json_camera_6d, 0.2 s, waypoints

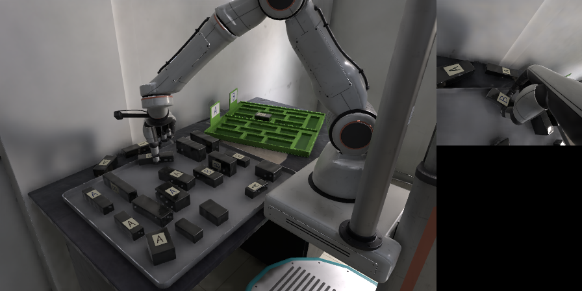R -222 30 1083, 0 89 46, -22 -45 86, 13, tips 21 41 176, 22 89 178, 9 62 97, -14 57 86, -30 57 77. Camera 573, 0 -89 -46
{"arm": {"position": [-0.222, 0.030, 1.083], "rotation": [-0.976, 0.101, -0.192, -0.217, -0.454, 0.864], "gripper": 0.013, "thumb": [0.021, 0.041, 0.176], "index": [0.022, 0.089, 0.178], "middle": [0.009, 0.062, 0.097], "ring": [-0.014, 0.057, 0.086], "little": [-0.030, 0.057, 0.077]}}

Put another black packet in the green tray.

{"arm": {"position": [-0.223, 0.007, 1.071], "rotation": [-0.978, 0.104, -0.181, -0.209, -0.453, 0.867], "gripper": 0.000, "thumb": [0.024, 0.074, 0.165], "index": [0.027, 0.056, 0.165], "middle": [0.009, 0.062, 0.093], "ring": [-0.014, 0.058, 0.082], "little": [-0.030, 0.058, 0.074]}}
